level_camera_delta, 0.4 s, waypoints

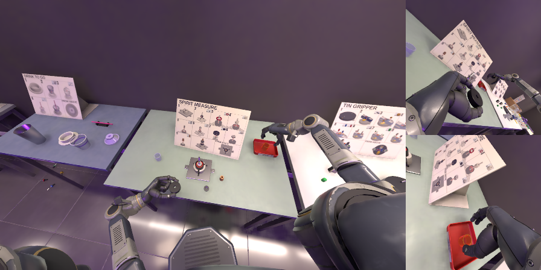R 374 601 468, 1 100 1, -63 0 78, 59, tips 15 10 125, 24 84 126, 7 84 125, -10 40 63, -22 40 56. L -125 595 205, 100 0 -7, -7 0 -100, 28, tips 15 -17 124, 15 -74 125, 7 -45 62, -10 -43 56, -22 -42 50. Base. Head -9 50. Camera 730, 0 76 64, 100 0 0

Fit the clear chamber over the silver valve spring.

R392453414499496500501t500500500i500500500m500500500r500500503l501500504 L500500500500500500485t501482497i502517497m500501501r500500500l500500500 B500500500 E500500
